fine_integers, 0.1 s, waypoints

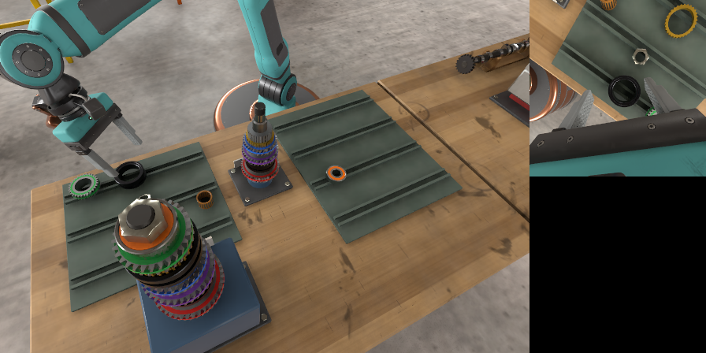R 551 -568 86, 22 29 -93, 80 -61 0, 82. Camera 1014 -424 559, -54 21 -82, 34 94 1
55116,-56817,8634,-26258,-13012,-4972,8153

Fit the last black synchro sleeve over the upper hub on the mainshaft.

54855,-57613,7676,-26307,-13024,-4923,8153
